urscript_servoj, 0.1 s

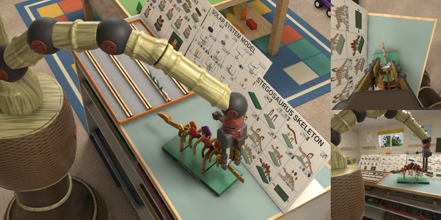R joints 20 48 20 55 -1 54 39, 758 -271 140, 4 -3 -100, -85 -52 -1, 35. Torso joints 249. Camera 462 -1217 1466, 5 67 -74, 100 -9 -1
servoj([0.3530, 0.8432, 0.3450, 0.9640, -0.0177, 0.9401, 0.6807])
rq_move(188)
set_torso([0.249])

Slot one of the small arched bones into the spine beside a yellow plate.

servoj([0.3519, 0.8478, 0.3478, 0.9633, -0.0229, 0.9324, 0.6849])
rq_move(209)
